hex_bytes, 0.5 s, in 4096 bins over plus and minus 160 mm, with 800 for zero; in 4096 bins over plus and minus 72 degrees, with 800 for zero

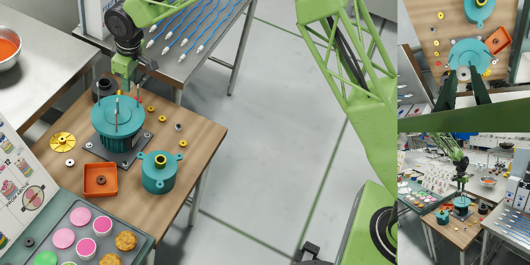R -85 923 874, 1 100 -1, -34 0 -94, 27. Base. Camera 1190, 10 78 62, 99 -12 0

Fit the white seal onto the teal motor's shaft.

6B98AC9DF80B8008A7FFF800800800
